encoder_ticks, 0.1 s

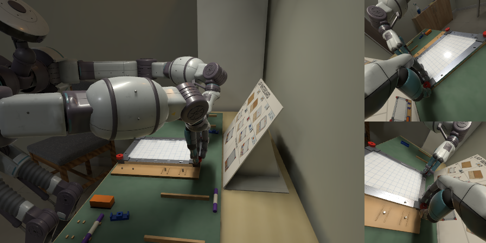R joints 130 41 -99 81 121 -56 -48, 852 -130 846, 1 2 -100, 22 97 2, 22, tips 22 37 153, 33 79 155, 9 79 155. L joints 122 32 -85 69 121 -76 -69, 853 83 845, -1 -2 -100, 20 98 -2, 21, tips 22 -37 153, 34 -79 155, 9 -79 155. Torso joints 281. Base. Camera 933 -871 1242, -16 93 -34, 99 16 -4
3527,2517,923,2966,3425,1414,1503,22,22,37,153,33,79,155,9,79,155,3435,2407,1078,2829,3422,1186,1264,21,22,-37,153,34,-79,155,9,-79,155,281,0,0,2048

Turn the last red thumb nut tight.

3526,2509,924,2965,3421,1416,1511,21,21,37,153,33,78,155,9,78,154,3434,2402,1079,2831,3419,1190,1271,22,22,-37,153,34,-78,155,9,-79,155,281,0,0,2048
